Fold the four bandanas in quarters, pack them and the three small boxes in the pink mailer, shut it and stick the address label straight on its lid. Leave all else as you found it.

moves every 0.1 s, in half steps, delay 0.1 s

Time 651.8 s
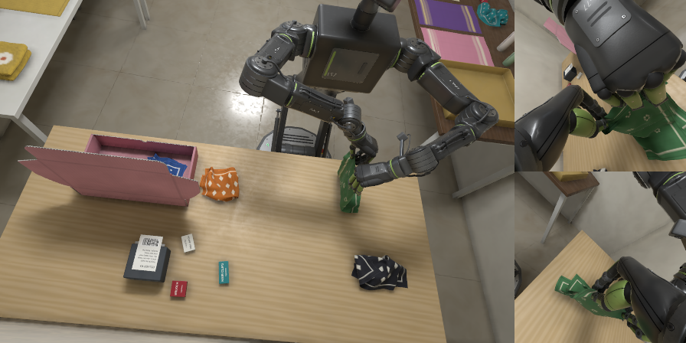C564 R609719373499599488600500493000t516534625i522549625m506549626r488547622l472549609e513655397 L606719344500599488600499493000t515463625i521449626m505449626r487454622l472451609e691673385

R446540505 L448538506
R447540507 L449538508
R449540508 L449538508
R448538506499500503500e463520520 L448538506e459516484
R448540506e464518522 L448538506e456514488
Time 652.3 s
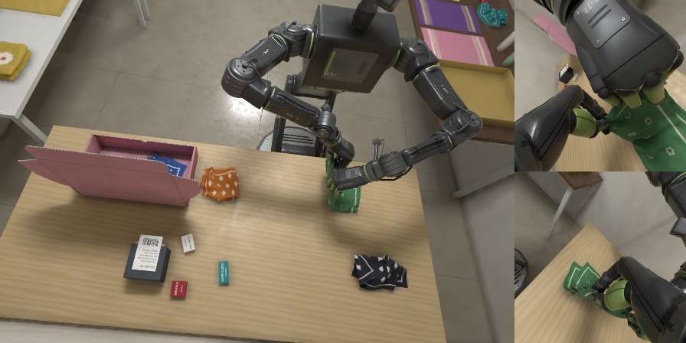C564 R595731374499599488600500493000t516534625i522549625m506549626r488547622l472549609e501662403 L592731345500599488600499493000t515463625i521449626m505449626r487454622l472451609e680678381

R448540506e465524524 L451538507498500501500e456518490
R449540508e464528527 L451540507e452522492
R449538508e464528527 L450538505e451522490
R448538506e467524527 L450538505
R448540506 L451540507
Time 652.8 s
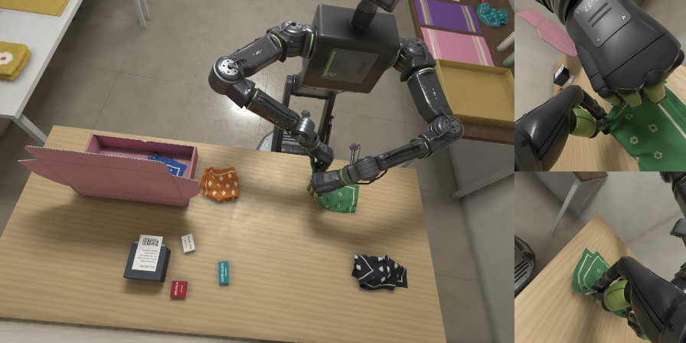C564 R581742375499599488600500493000t516534625i522549625m506549626r488547622l472549609e491669410 L577742346500599488600500493000t515463625i521449626m505449626r487454622l472451609e667683378

R451540507 L451538507
R451542507 L451540507
R451540507501500502500 L451538507
R449538508 L451536507
R448536506 L450534505
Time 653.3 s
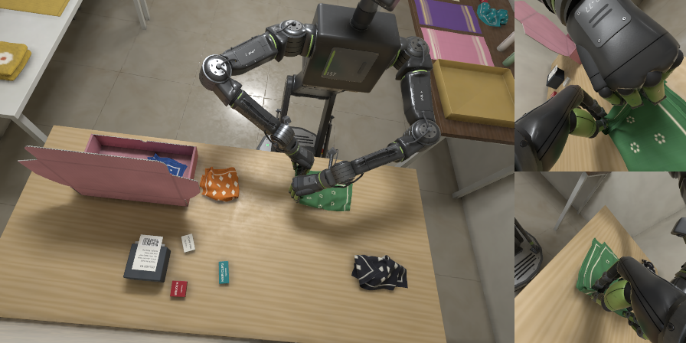C564 R568752376499599488600500492000t516534625i522549625m506549626r488547622l472549609e485675417 L564752347500599488600500493000t515463625i521449626m505449626r487454622l472451609e655689379

R447534507 L447532507
R449530508 L448528506e441536517
R458522507e488512523 L459520504
R473514506 L473512506
R488504502 L488502502
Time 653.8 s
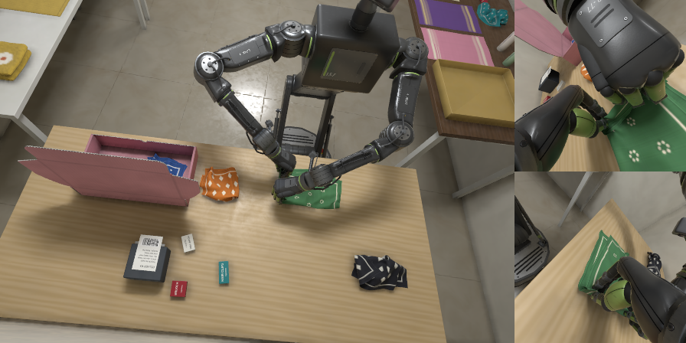C564 R553762377499599488600500492000t516534625i522549625m506549626r488547622l472549609e479680427 L550762348500599488600499493000t515463625i521449626m505449626r487454622l472451609e638698383

hold
hold
hold
hold
hold
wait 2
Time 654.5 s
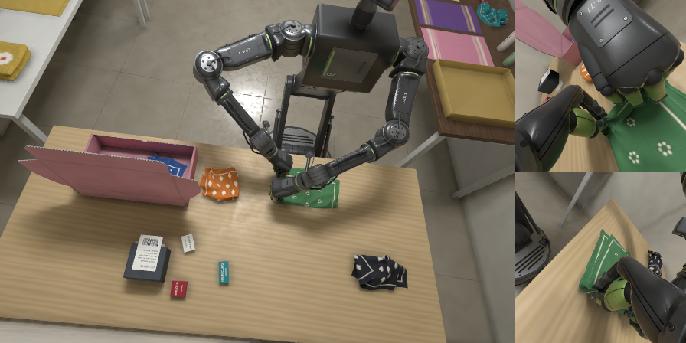C564 R552762377499599488600500492000t516534625i522549625m506549626r488547622l472549609e478680427 L549762348500599488600500493000t515463625i521449626m505449626r487453622l472451609e638698383

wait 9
Lt503471487i499517493m500508496r500499500l500499500
Lt502484493i500505497m499499498r499491501l498492501
Lt500508499i501486501m499484500r499481502l498479502
Lt500522500i502473501m499470501r499473500l500472500
Lt500526500i500476499m500475500r500480500
Lt500518500i500483498m500487499r501490499
Lt500506500i500493499r501492499l501494499
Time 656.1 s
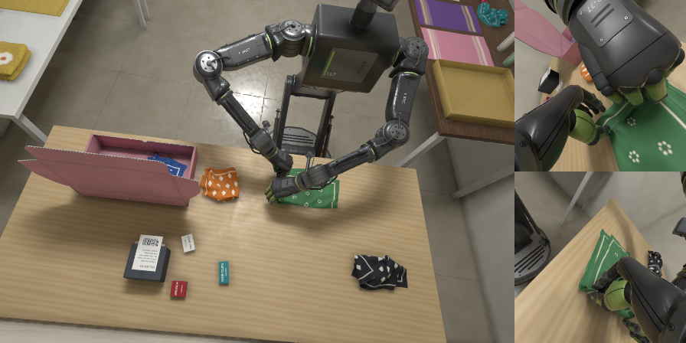C564 R552762377499599488600500492000t516534625i522549625m506549626r488547622l472549609e479680427 L549762348500599488600500493044t515483624i521426626m504422626r486426622l471423610e638698383

hold
hold
hold
hold
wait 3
L502492503
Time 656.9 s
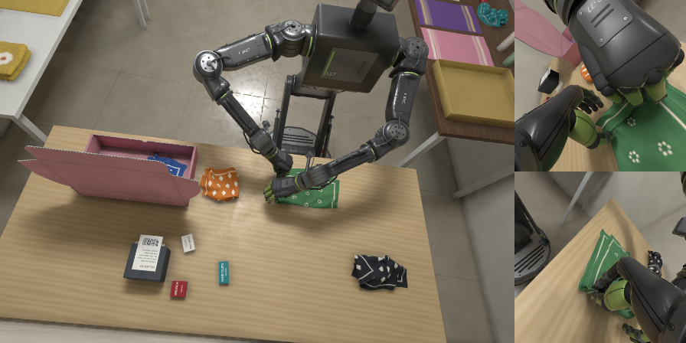C564 R552762377499599488600500492000t516534625i522549625m506549626r488547622l472549609e478680427 L549762348500599488600500493050t515486625i521421626m504421625r487420621l472418609e638698383

L502474503
L506454503
L509446504501496502500
L515450506501490502500
L524462507503480501500
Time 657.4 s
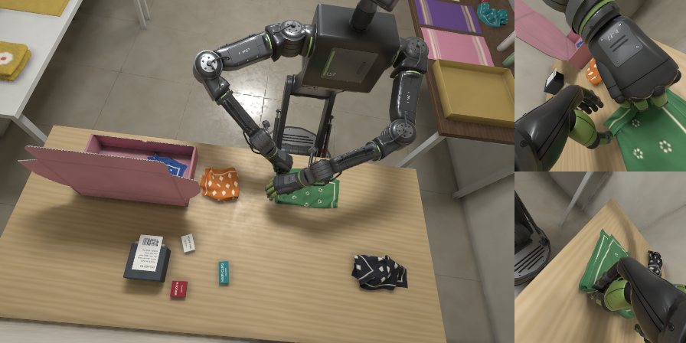C564 R552762377499599488600500492000t516534625i522549625m506549626r488547622l472549609e478680427 L550752349499599488600501496050t515486625i521421626m504421625r487420621l472418609e642692380

L533474507504470500500e544490492
L543480508505466502500
L551482509505466502500
L558484509505468502500
L563486511505468502500
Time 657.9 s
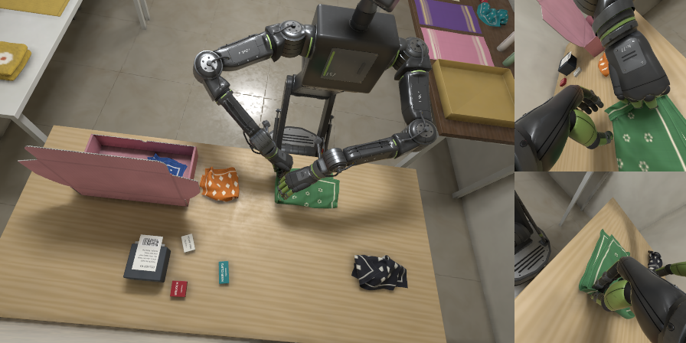C564 R552762377499599488600500492000t516534625i522549625m506549626r488547622l472549609e478681427 L560747350501600492597501523050t515486625i521421626m504421625r487420621l472418609e654688378

L565488510505466502500
L566490511505466502500
L563492511505466502500e554492507
L559494511505466502500e548494508
L553496514505466502500e542500509
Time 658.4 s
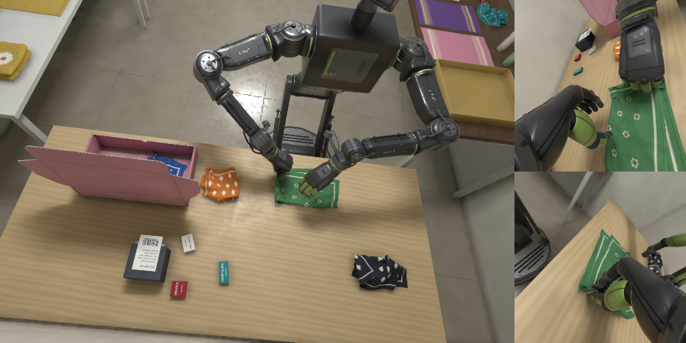C564 R552762377499599488600500492000t516534625i522549625m506549626r488547622l472549609e478681427 L577744353500600497585501553050t515486625i521421626m504421625r487420621l472418609e671686379

L549498514505468502500e534500508
L544498512503468501500e527502508
L540498514502466499500
L538498515500466500500
L538502515500466500500
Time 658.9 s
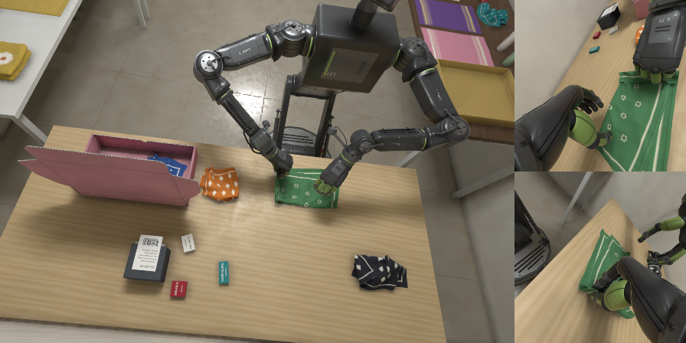C564 R552762377499599488600500492000t516534625i522549625m506549626r488547622l472549609e478681427 L591744356500600500561500579050t515486625i521421626m504421625r487420621l472418609e682687382

L538504515500466500500
L537504516500468500500
L537504516499468498500
L535506517499466498500
L535508517500466500500e504508503
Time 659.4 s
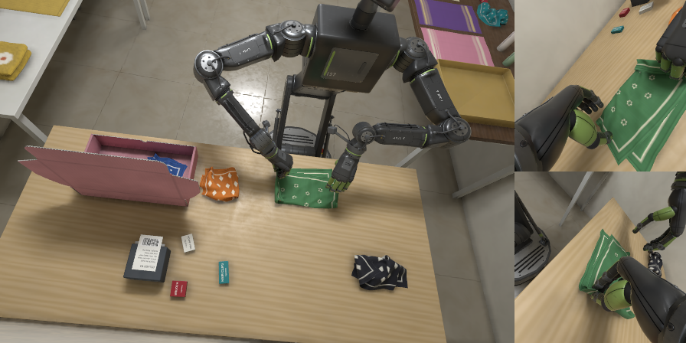C564 R552762377499599488600500492000t516534625i522549625m506549626r488547622l472549609e478681427 L600746360500600499533501594050t515486625i521421626m504421625r487420621l472418609e685690384

L533508518500468500500
L532508517500468500500
L530510517500466500500
L530512520499466498500e489504497
L528514521499466498500e491504496
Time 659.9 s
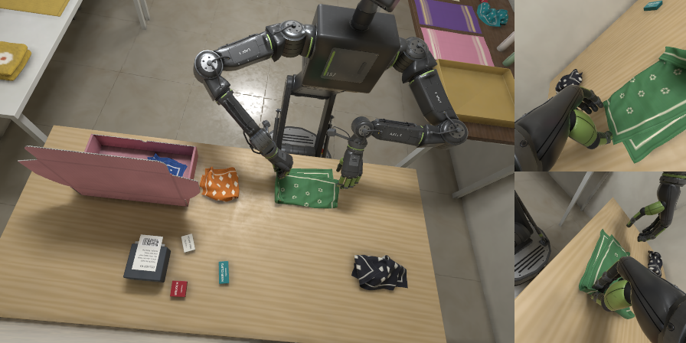C564 R552762377499599488600500492000t516534625i522549625m506549626r488547622l472549609e478681427 L609749365500600499501501600050t515486625i521421626m504421625r487420621l472418609e685693384

L527514519500468500500e491514500
L525518520500468500500e492522502
L525518520500466500500
L522518520500468500500
L516514516500476500500
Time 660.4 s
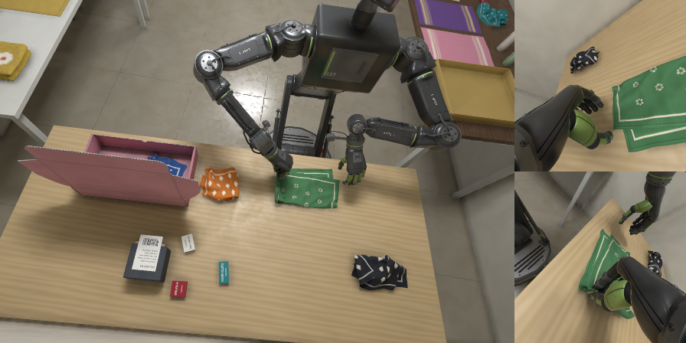C564 R552762377499599488600500492000t516534625i522549625m506549626r488547622l472549609e478681427 L615754370500600499473501596050t515486625i521421626m504421625r487420621l472418609e683697385

L511510512500484500500
L506506506499492498500
hold
L501498502
hold
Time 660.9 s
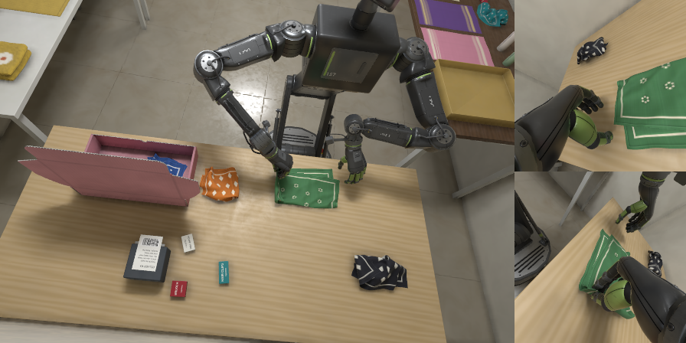C564 R552762377499599488600500492000t516534625i522549625m506549626r488547622l472549609e478681427 L616756371501600498463502593050t515486625i521421626m504421625r487420621l472418609e682701385

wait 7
L499504507501496502500e494496497
L495510512501492502500e483496494
L492518514500488500500e472498490
L491524517500486500500e465496490
L493524516500486500500e467496491
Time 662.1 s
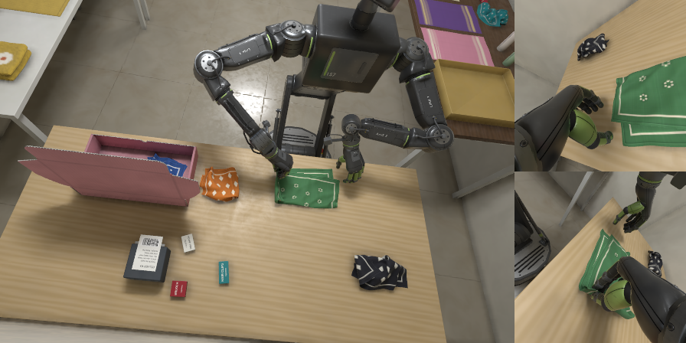C564 R552762377499599488600500492000t516534625i522549625m506549626r488547622l472549609e478681427 L615759374500600499457501590050t515486625i521421626m504421625r487420621l472418609e676700383

L493526513500486500500e470496491
L496528509500490500500e474496494
L498526508500494500500e483502498
L499522507500496500500e489510501
L503516505500496500500
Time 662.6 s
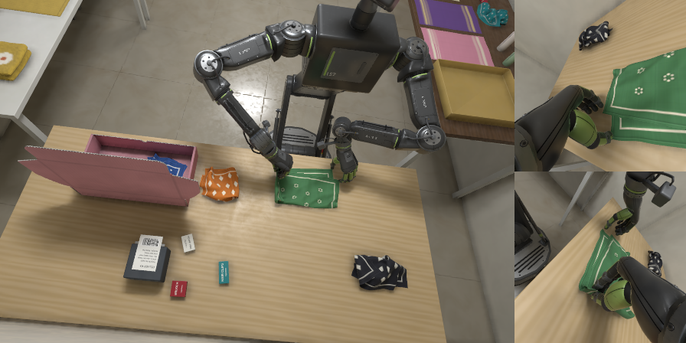C564 R552762377499599488600500492000t516534625i522549625m506549626r488547622l472549609e478681427 L613766376501600499449501586050t515486625i521421626m504421625r487420621l472418609e671700382

L501506502
L501500502
hold
hold
hold
L501502502
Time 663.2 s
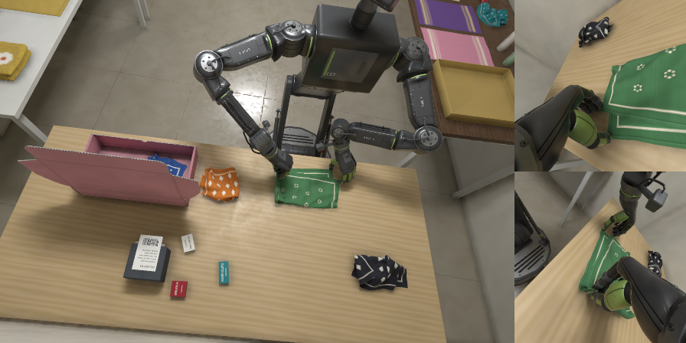C564 R552762377499599488600500492000t516534625i522549625m506549626r488547622l472549609e478681427 L613769377501600499447501585050t515486625i521421626m504421625r487420621l472418609e670702383

L501504502
L501504502
L503504501
L503504501
L504506503
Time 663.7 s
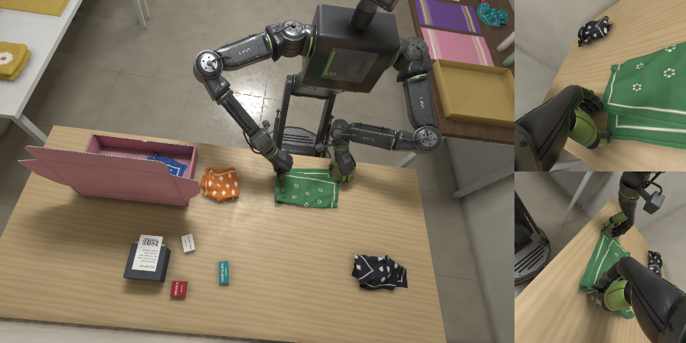C564 R552762377499599488600500492000t516534625i522549625m506549626r488547622l472549609e478681427 L613770376500600499447501585050t515486625i521421626m504421625r487420621l472418609e670702383

hold
hold
L503504501
Lt501500500
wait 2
Lt501499500
L502504503t501489500i500511500m500511500r500511500l500511500
L500504504500500500500t500488500i500512500m500512500r500512500l500512500
L499504507t500488500i500513500m500512500r500512500l500512500
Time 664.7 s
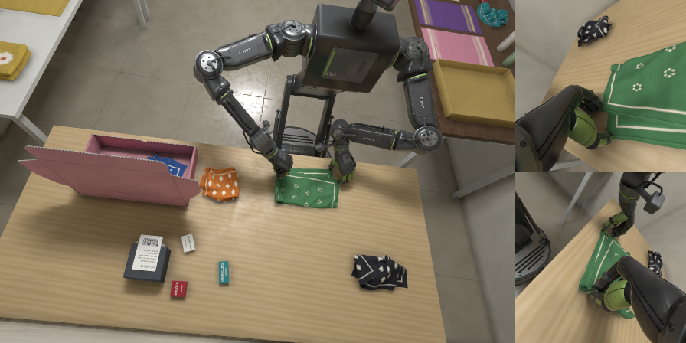C564 R552762377499599488600500492000t516534625i522549625m506549626r488547622l472549609e478681427 L613770377500600499447501585042t515483624i521426626m504427626r487426622l472424609e670703383

L499504507t500489500i500512500m500511500r500512500l500511500
L499504507t500489500i500506500m500505500r500505500l500505500
L499504510i500506500m500505500r500505500l501505500
L499504510t501491498i500507498m500504499r500507500l501507500
L499504507t502482494i500514496m500508498r500509500l500509500
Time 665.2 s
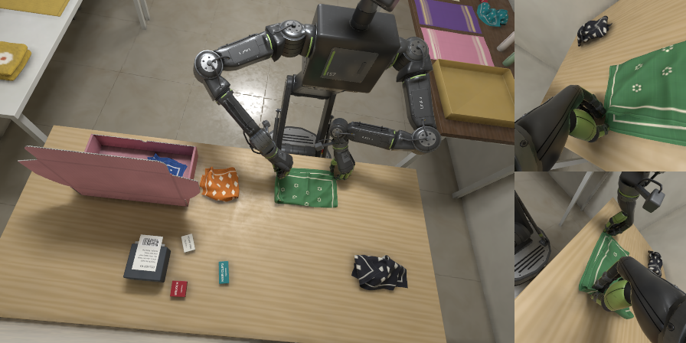C564 R552762377499599488600500492000t516534625i522549625m506549626r488547622l472549609e478681427 L612770378500600499447501585014t515468625i521439626m504439626r487438622l472437609e669703383

L499504507t502479492i499515495m501508497r500508500l500507500
L499502507t501488495i499508497
L500502509t501494498i500506499m500502500r500503500l500502500
L499504510t501497499i500504499m500500501l500502500
L498504508t501500500i500503499r500502500
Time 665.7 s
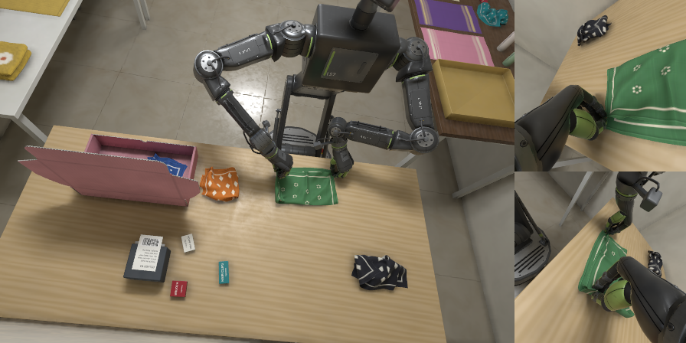C564 R552762377499599488600500492000t516534625i522549625m506549626r488547622l472549609e478681427 L611770379500600499447501585000t515460622i521446624m504447623r487448622l472446609e668704383

L498504508t500501501i500503500r500502500l500502500
L498504508t500502501i500502500
L499504507t500502501i500501501
Lm500500501r500501500l501501500
Lt500502501
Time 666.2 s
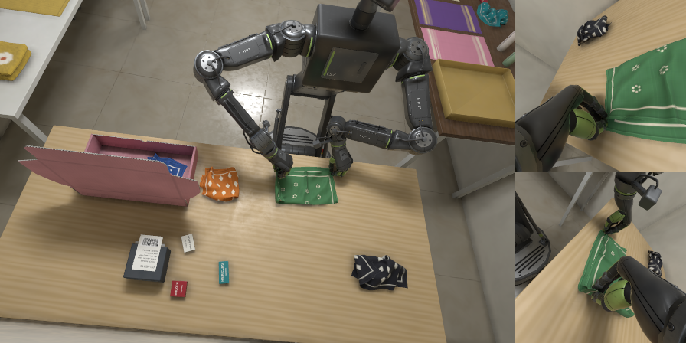C564 R552762377499599488600500492000t516534625i522549625m506549626r488547622l472549609e478681427 L610770380500600499447501585001t515462623i521447625m504446624r487450622l472448609e667705383

Lr500501500l500502500
Lr500501500
Lm500501500r500501500
L502504503
L502490503r500501500
L502474503503502501500e500474491
L504458500501510502500i500501500l500501500e500446484
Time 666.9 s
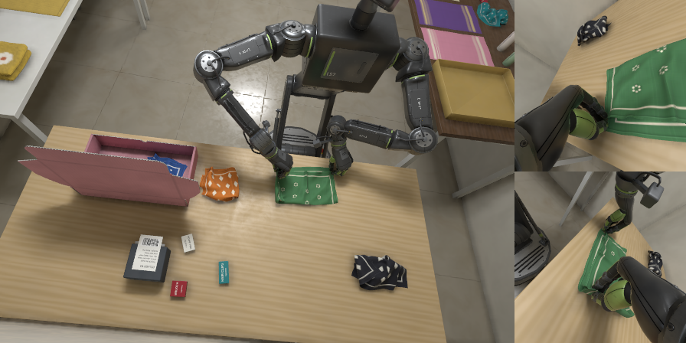C564 R552762377499599488600500492000t516534625i522549625m506549626r488547622l472549609e478681427 L610767380500600500448500585001t515464624i521447625m504447625r487452622l472450609e667702382

L506452499500520500500t500502500i500493500m500494500r500489500l500489500e513446486
L509454495502524499500e523454492
L507472496502516499500l500489500
L503488498r500495500l501496500
hold
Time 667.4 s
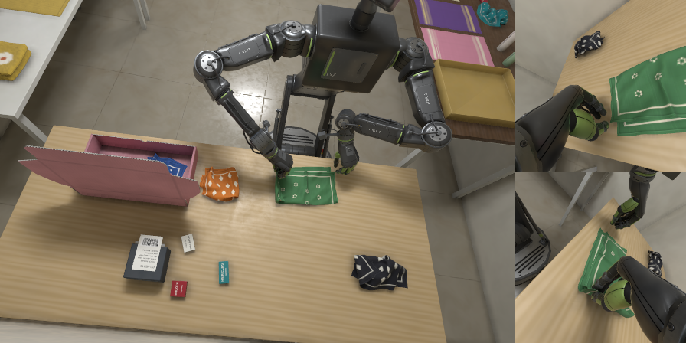C564 R552762377499599488600500492000t516534625i522549625m506549626r488547622l472549609e478681427 L611759379500600501461500592010t515466624i521441625m504441625r487441622l472438610e671692380

hold
hold
L498492497500508500500t500503500i500498500m500497500r500498500l500497500
L494484490500518500500t500515500i500486500m500485500r501488500l500489500
L488478482500526500500t500520500i500482500r500481500l498481500
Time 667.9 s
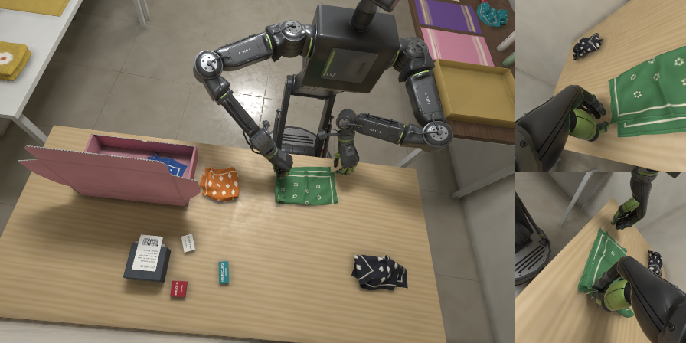C564 R552762377499599488600500492000t516534625i522549625m506549626r488547622l472549609e478681427 L610757378500600501467500594018t515470624i521437625m504437625r487436622l473435610e672690380

L485476476500530500500t500516500i500484500m500486500l500485500
L481474474500532500500m500491500l500490499
L480476477498534501500
L480478477499534503500e514466501
L478478478501534502500
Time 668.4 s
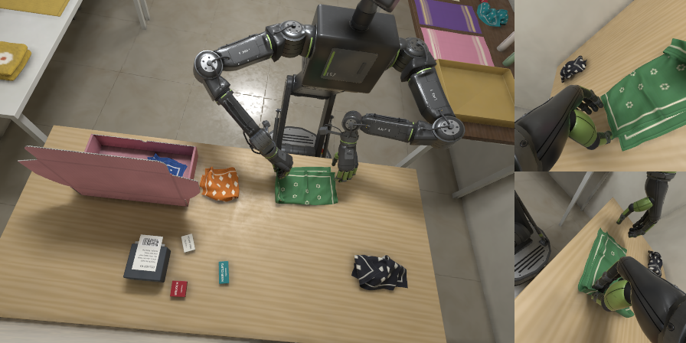C564 R552762377499599488600500492000t516534625i522549625m506549626r488547622l472549609e478681427 L605751371500600500497500600050t515486624i521421625m504421625r487420622l472418609e676682380

L477480479500532500500
L475482480500532500500
L475484480498532501500
L475484480499534503500
L473486481501534502500
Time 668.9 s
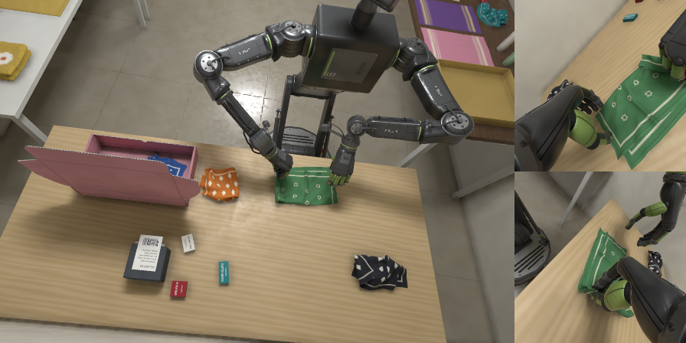C564 R552762377499599488600500492000t516534625i522549625m506549626r488547622l472549609e478681427 L598747365501600500525500597050t515486624i521421625m504421625r487420622l472418609e677678380

L473488481500532500500
L471490482498534501500e493486499
L471492484501534502500e497484499
L471492484501534502500
L471492484498532501500
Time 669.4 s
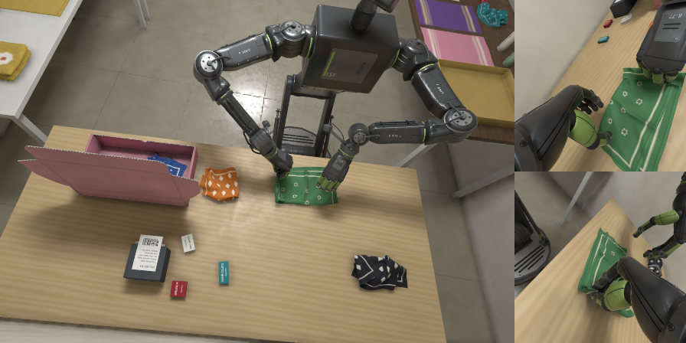C564 R552762377499599488600500492000t516534625i522549625m506549626r488547622l472549609e478681427 L589745359500600500558499582050t515486624i521421625m504421625r487420622l472418609e676673380

L469496485498532501500
L469498485498532501500
L467498486497534499500
L465500487496534497500
L464502488495532498500e468492495
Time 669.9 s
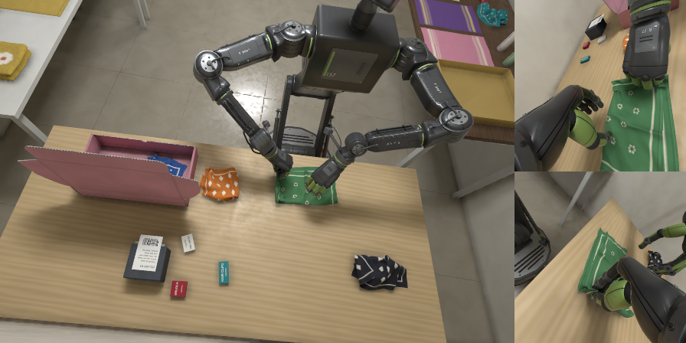C564 R552762377499599488600500492000t516534625i522549625m506549626r488547622l472549609e478681427 L579745355501600498581500559050t515486624i521421625m504421625r487420622l472418609e670672379

L462504489496532500500e463494495
L460504490496532500500
L460506490495534498500
L458506491495534498500
L456506490496532500500
